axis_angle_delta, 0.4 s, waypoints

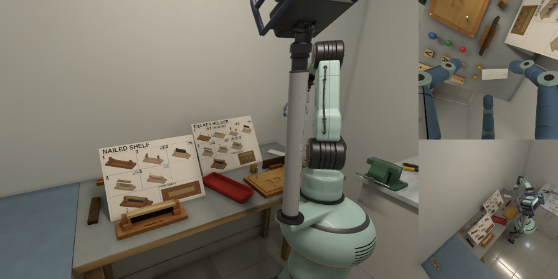R 383 -241 306, 10 23 -97, 99 -6 9, 77, tips 0 -53 146, 38 22 147, -37 21 147. Base. Camera -526 734 634, 84 -41 -35, -44 -90 0

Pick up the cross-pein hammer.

position: -2.4 8.4 5.9; rotation: -0.08 0.02 1.00 28.3; gripper: 5.5; thumb: 0.0 1.7 0.0; index: -0.8 -0.5 0.0; middle: 0.7 -0.4 0.0
base: 0.0 0.0 0.0
